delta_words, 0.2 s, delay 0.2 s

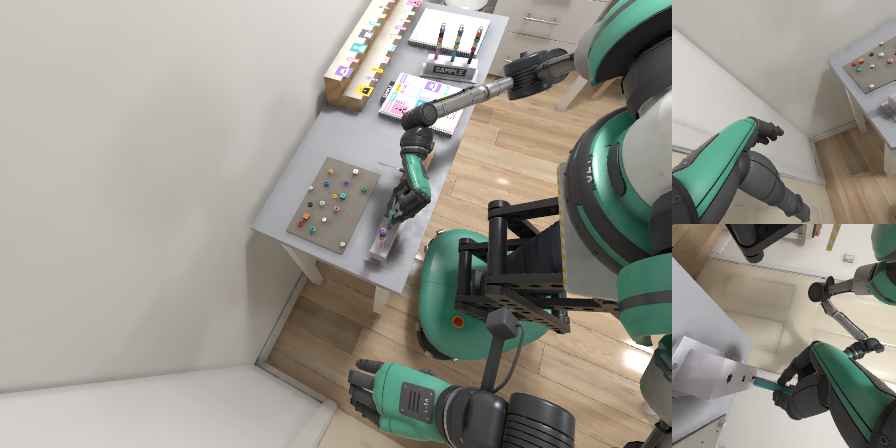R 68 628 282, -67 50 -55, 60 -7 -80, 0, tips 15 36 124, 16 56 125, 7 45 63, -10 42 56, -22 41 51. L 43 521 -38, 0 100 0, 98 0 -22, 96, tips 15 12 123, 21 -106 124, 4 -106 125, -13 -107 122, -28 -104 102. Base. Camera 1537, -9 92 39, 100 10 0

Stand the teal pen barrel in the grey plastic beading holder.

R down 16 tipnear 1 tipright 1t501508497i501492497m500499501r499500500l500500500 B500500500
